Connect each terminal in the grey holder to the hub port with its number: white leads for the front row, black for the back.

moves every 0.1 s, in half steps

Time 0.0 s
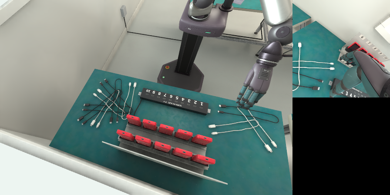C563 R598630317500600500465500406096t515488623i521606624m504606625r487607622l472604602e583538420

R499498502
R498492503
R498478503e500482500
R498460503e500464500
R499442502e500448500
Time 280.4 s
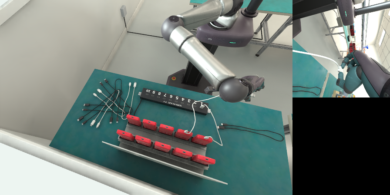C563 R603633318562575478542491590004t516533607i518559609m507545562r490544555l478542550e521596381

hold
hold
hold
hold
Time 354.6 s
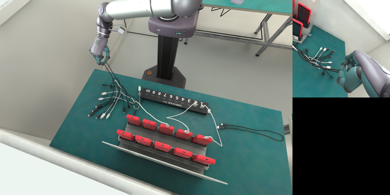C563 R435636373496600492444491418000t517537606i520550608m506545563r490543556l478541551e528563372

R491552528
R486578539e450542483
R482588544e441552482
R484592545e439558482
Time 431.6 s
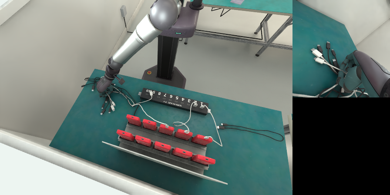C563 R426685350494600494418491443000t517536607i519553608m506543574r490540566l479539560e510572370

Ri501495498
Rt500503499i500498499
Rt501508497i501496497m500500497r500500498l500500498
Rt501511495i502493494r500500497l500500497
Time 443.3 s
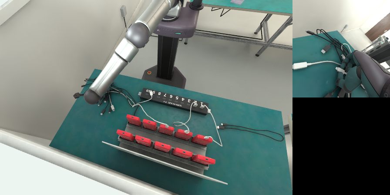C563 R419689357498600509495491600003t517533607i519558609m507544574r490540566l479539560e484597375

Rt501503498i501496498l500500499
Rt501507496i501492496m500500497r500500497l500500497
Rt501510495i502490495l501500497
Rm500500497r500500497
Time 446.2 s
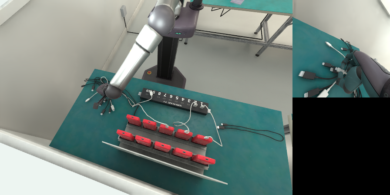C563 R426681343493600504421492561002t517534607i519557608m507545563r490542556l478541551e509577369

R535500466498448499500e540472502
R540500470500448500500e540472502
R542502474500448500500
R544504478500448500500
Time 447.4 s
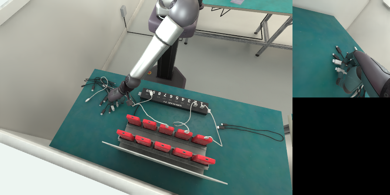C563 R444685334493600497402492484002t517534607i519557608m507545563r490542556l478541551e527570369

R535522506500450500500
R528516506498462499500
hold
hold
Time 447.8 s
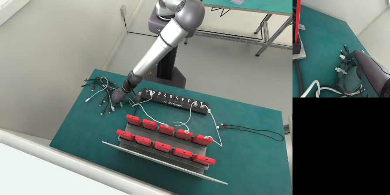C563 R448688335494600495408492463002t517534607i519557608m507545563r490542556l478541551e532574369

hold
hold
hold
hold
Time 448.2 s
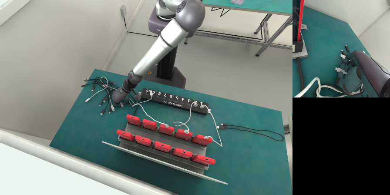C563 R449688335494600495408492461002t517534607i519557608m507545563r490542556l478541551e533574369

R499502502
R499506502t501508496i501492496r500501500
Rt500503499i500497499
R499506502t500499500i500501500r500499500
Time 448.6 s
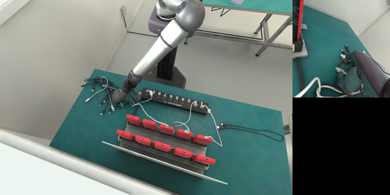C563 R449689335494600495408492461002t517534607i519557609m507545563r490543556l478541551e533574368

Rt500496500i500503500r500499500
Rt500494501i500505500
Rt500492500i499509499m500499505r500500503l501499504
Rt500491501i498508499m500499506r500499504l500499503
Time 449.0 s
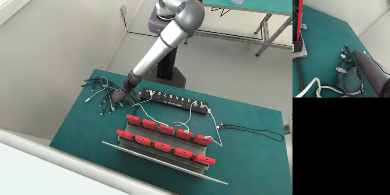C563 R448689335494600495408492461008t517530605i519562608m507544564r490541557l478541552e532575368

Ri498504499m499501507r500499507l501498506
R500498503t500494502i499500500m499500506l500500503
R500486503t501496501m500500505r500500504l500500503
R500472503m500500502r500500502l500500502
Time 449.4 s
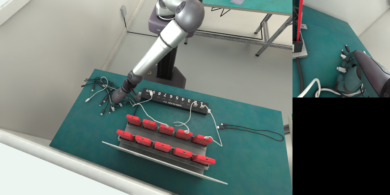C563 R449689335494600495408493461016t517524606i517566608m506544572r490540564l478540557e532574368

R500450503t501499501m500500502r500500502l501499503
R499436502t500504501l501500501
R498446503t500505500l501500501
hold
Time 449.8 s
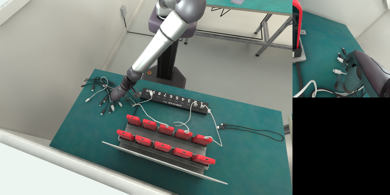C563 R449681335494600495408492461014t518526607i517566608m506544574r490540566l479539559e531566371

hold
hold
hold
hold
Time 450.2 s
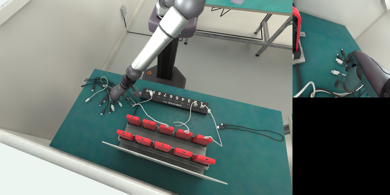C563 R449680335494600495408492461012t518528606i517566608m506544574r490540566l479539559e531565372

hold
R504458515500494500500
R509416529500486500500t500501499i501497499
R510376537500474500500t500502500i500499500
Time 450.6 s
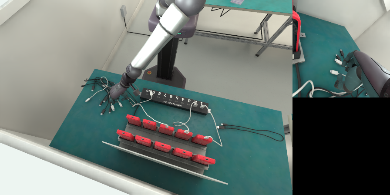C563 R449675336494600495409492459011t518528606i518565608m506544574r490540566l479539559e531560373

R510360537500464500500t500502499i501497499r500500499
R506354532500458500500t500499500i499500500r500499500e451352608
R505356526500456500500t500500501
R503368522501456498500t500500501i500501501r500500501
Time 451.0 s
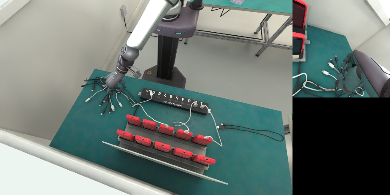C563 R450654340495600494419492443010t518529606i518564607m506544574r490540566l479539559e526539388

R503382520501456498500
R499408514500464500500
R498438509499476502500
R499466504
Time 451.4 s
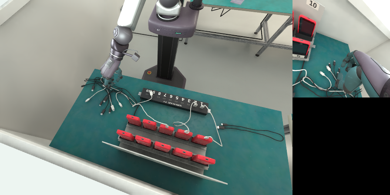C563 R451639343497600493431493428010t518530607i518565608m506544574r490540566l479539560e511523409

hold
hold
hold
hold
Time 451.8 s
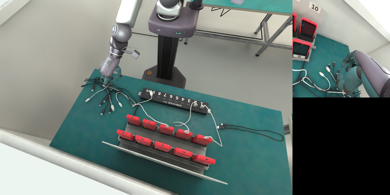C563 R451637343496600493433492426010t518530607i518565608m506544574r490540566l479539560e509522411

B504498500
B514492500
B528483500
B541475500
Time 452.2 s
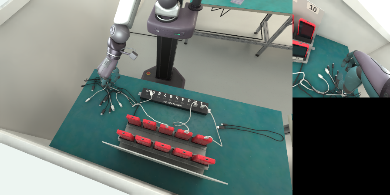C563 R447637339496600493433492426010t518530607i518565608m506544574r490540566l479539560e505522407

B549471500
B551470500
B547472500
B539476500
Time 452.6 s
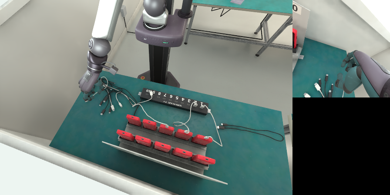C563 R429638322497600493433493426010t518530607i518565608m506544574r490540566l479539560e487522391

B526484500
B512493500
hold
hold
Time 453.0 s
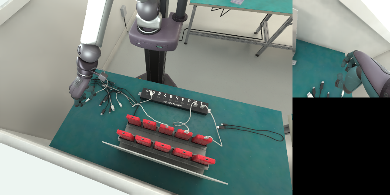C563 R423637318497600493433493426010t518530607i518565608m506544574r490540566l479539560e482522386

hold
hold
hold
hold
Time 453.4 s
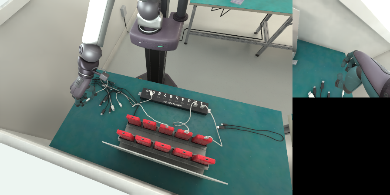C563 R423638318496600493433493426010t518530607i518565608m506544574r490540566l479539560e482522386

hold
R500500507500486500500
R496502512500470500500
R493508517500458500500
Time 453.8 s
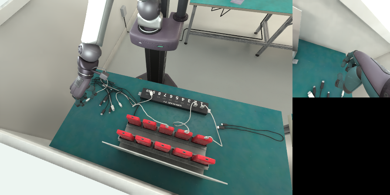C563 R423638318497600493437493423010t518530607i518565608m506544574r490540566l479539560e479522387

R492514521500450500500
R493520522498448499500
R493526522498446499500
R493530522498446499500
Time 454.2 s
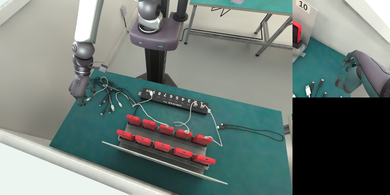C563 R422640321499600492459493409010t518530607i518565608m506544574r490540566l479539560e470523390

R492532524500448500500
R493534527500448500500
R491536526500448500500
R492536524498448499500
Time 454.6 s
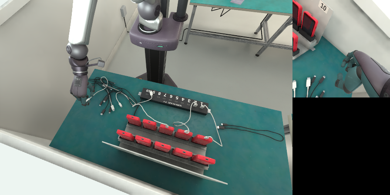C563 R421645324500600492485493401010t518530607i518565608m506544574r490540566l479539560e463526389

R492538524498448499500
R492538524498446499500
R493540522500446500500
R493542522500446500500
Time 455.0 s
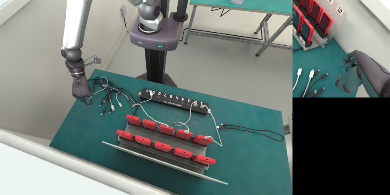C563 R420651327503600492513492401010t518530607i518565608m506544574r490540566l479539560e456532386

R495542524501448498500
R492542524501448498500
R493542522500448497500
R493542522498448499500
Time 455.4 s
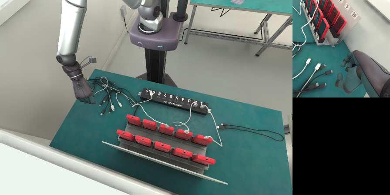C563 R419658330505600494540492409010t518530607i518565608m506544574r490540566l479539560e449539383

R495542521498448499500
R496542519500448500500
R495542516500446500500
R495542516500446500500
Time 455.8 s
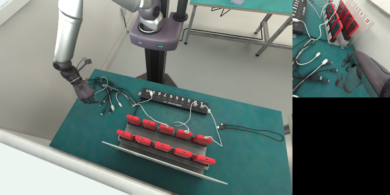C563 R418664333507600495563492423010t518530607i518565608m506544574r490540566l479539560e443547379

R495544516500446500500
R497542515500448500500e470560480
R496544512500448500500
R497550510498452499500
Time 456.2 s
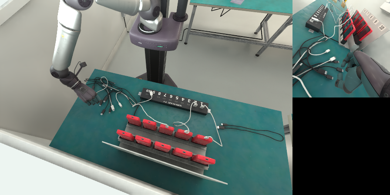C563 R417671335508600497582492443010t518530607i518565608m506544574r490540566l479539560e439556376

R498554509500456500500
R500544507500470500500
R501526506500482500500
hold
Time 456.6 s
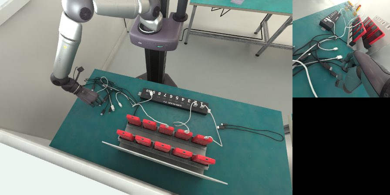C563 R417678336509600499591491460010t518530607i518565608m506544574r490540566l479539560e436564373

hold
R502500501
hold
hold
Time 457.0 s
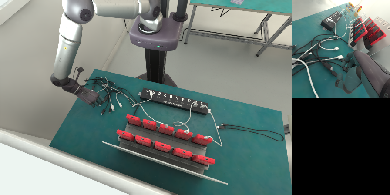C563 R417679336509600499592491461010t518530607i518565608m506544574r490540566l479539560e436564373

hold
hold
hold
hold
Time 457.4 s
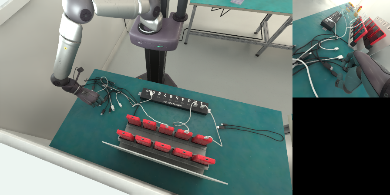C563 R417679336509600499592491461010t518530607i518565608m506544574r490540566l479539560e436564373

R504526501500506500500
R504552501499512502500
R505564504499512502500
R503558502
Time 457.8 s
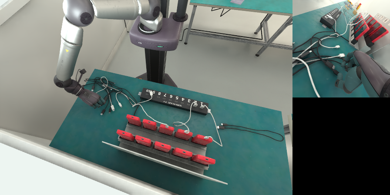C563 R417684336509600498590491457010t518530607i518565608m506544574r490540566l479539560e435568372

R503538502
R502520501
hold
Rt500505500i500495500
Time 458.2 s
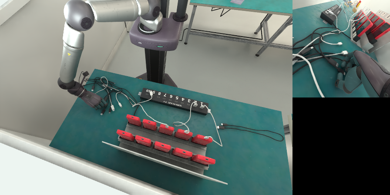C563 R417689336508600498589492456009t518530606i518565608m506544574r490540566l479539560e434571372

hold
Ri500495500
Ri501494500
hold
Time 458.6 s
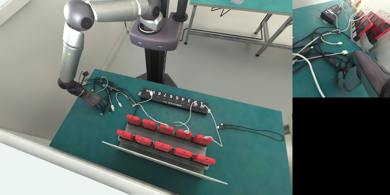C563 R417689336508600498589492456003t518534606i518559609m506544574r490540566l479539560e434571372

Rt500498500i500498499
Rt500502498i500496497m500500498r500500498l500500499
Rt500506496i501493495m500500497r500500497l500500497
Rt501508496m500500497r500500497
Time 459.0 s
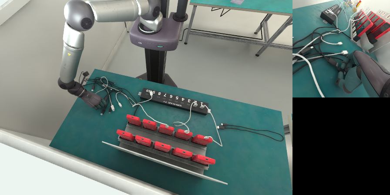C563 R417689336508600498589492456001t518534605i518557608m506544572r490540565l479539558e434571372

Rt501509497i502491496m500500497r500500497l501500497
Rm500500497r500500497
Rm500500497r500500497l501501498
Ri501491495m500500497r500500497l500500498
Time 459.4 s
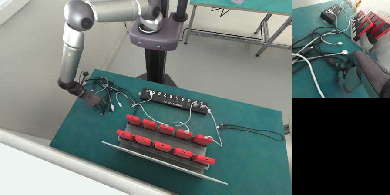C563 R417689336508600498589492456001t518535606i519557608m506544568r490540561l479540555e434571372

hold
Rm500500497r500501497l500500498
R502494501
R504466495500504500500m500500497r500501498l500501498
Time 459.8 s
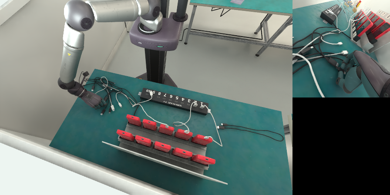C563 R417689336508600498589492456001t518535606i518557608m506544565r490541558l479540553e434571372

R508434486500506500500e514450511
R511412471500508500500
R516408455500508500500m500501499r499501499l500501499
R519418437500508500500
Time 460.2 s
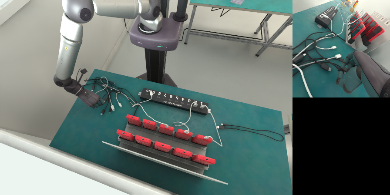C563 R418679333508600497588492453001t518535606i518557608m506544563r490541557l478541551e437563373

R521430421500508500500
R521440411r500502499
R520448405498506499500
R518464404
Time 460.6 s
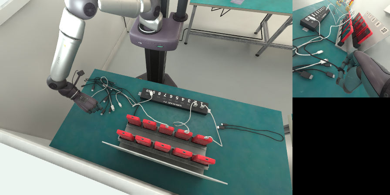C563 R421669320508600497586492450001t518535606i518557608m506545563r490543556l478542551e442559370

R515480402498506499500
R513504401500506500500
R511524401500506500500e503566462
R507542403500506500500
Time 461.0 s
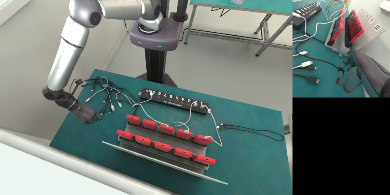C563 R423668305508600497585491447001t518535606i518557608m506545563r490543556l478542551e445565364

R504554406
R502562412499506502500
R503570418499506502500
R499582430499510502500
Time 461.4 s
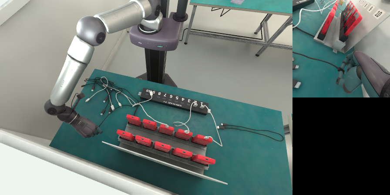C563 R423677291508600497583492445001t518535606i518557608m506545563r490543556l478542551e444580359

R494588444497510500500
R494570464497510500500
hold
hold
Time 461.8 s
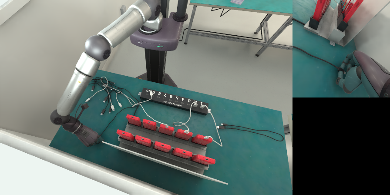C563 R423688283508600497580491441001t518535606i518557608m506545563r490543556l478542551e444596357

R501504498
R502502501
hold
hold
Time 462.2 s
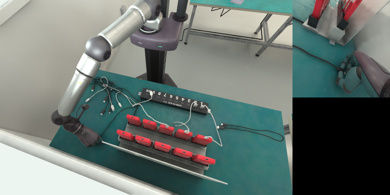C563 R423689283508600496580491441001t518535606i518557608m506545563r490543556l478542551e444597357

hold
R502500501
Rt501506498i502493496
R502502501t500502499i500497499
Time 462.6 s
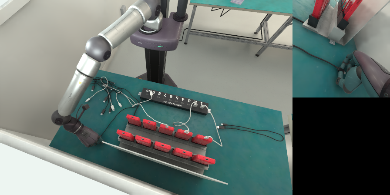C563 R423689283508600496580491441001t518535606i519557608m506545563r490543556l478542551e444597357

Rt500499500i500501500
Rt500497500i499503500
Rt500495501i499505500
Rt500492500i499509499m500499505r500498504l500499504
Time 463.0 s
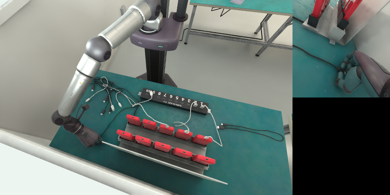C563 R423689283508600496580491441005t518532605i518560608m506545563r490543556l478542551e444597357

Rt499492501m500499506l500499503
Rt499492501i500503499m500500506r500498507l501498506
R500498503t499494502m500500506r500500504l500499503
R500486503t499496501i500499500m500500505r500500504l500500503
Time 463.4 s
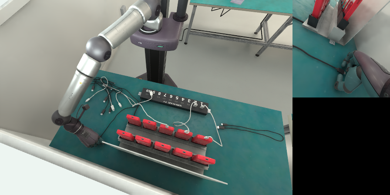C563 R423689283508600496580491441015t517525605i518566607m506544570r490541562l478539557e444597357

R499470502m500500504l500500502
R499448502t500499501m500500502r500500502
R500434503t501504499r500500502
R502444501t501505499l501500501
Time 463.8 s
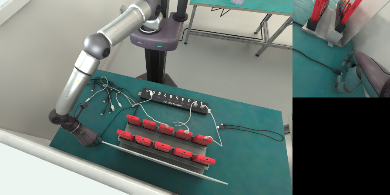C563 R422683283508600496580491441016t517524606i517566607m506544574r490541565l478539558e445592357

Rt500504500r500499501
Rt500502501
R500494503
hold
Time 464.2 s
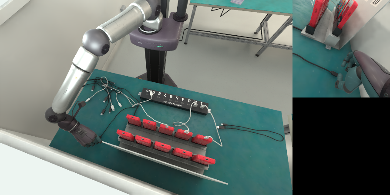C563 R423679283508600496580491441012t517528607i517566607m506544574r490540566l479539559e445588357

hold
hold
hold
hold
